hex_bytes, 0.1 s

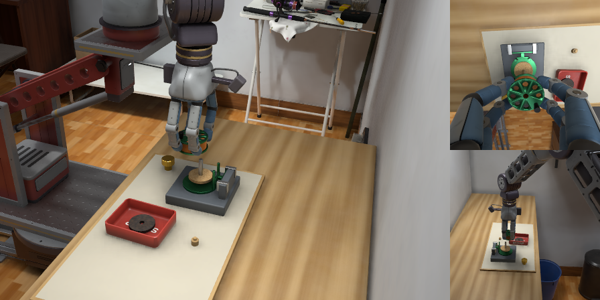R -40 433 771, 0 100 0, -31 0 -95, 34, tips 19 -23 146, 18 26 146, -18 25 146, -18 -24 146. Base. Camera 561, 2 51 86, 100 -4 0

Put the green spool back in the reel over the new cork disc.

81A7F6850800800800D9E800800800800800800800800800800800800800800800
